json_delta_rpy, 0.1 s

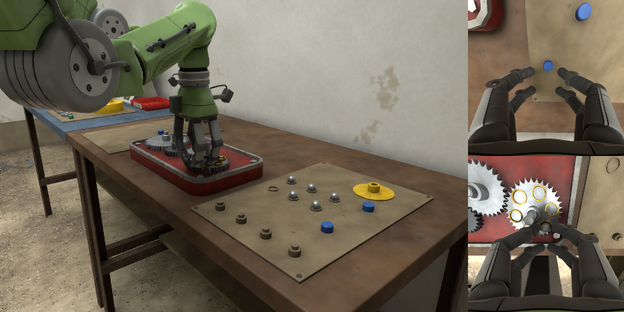R 345 -48 844, 0 0 -100, 2 -100 0, 18, tips 18 -17 146, 18 17 147, -18 9 144, -18 -10 144. L 581 326 832, 0 0 -100, 0 100 0, 36, tips 19 26 147, 18 -26 146, -18 -26 147, -18 25 147. Base. Camera -15 -624 1082, 59 74 -32, 78 -62 -1

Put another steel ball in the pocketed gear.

{"right": {"grip": 0.19, "middle": {"middle_x": 0.0, "middle_y": 1.0, "middle_z": 0.0}, "ring": {"ring_x": 0.0, "ring_y": -2.0, "ring_z": 0.0}}, "left": {"grip": 0.29}}
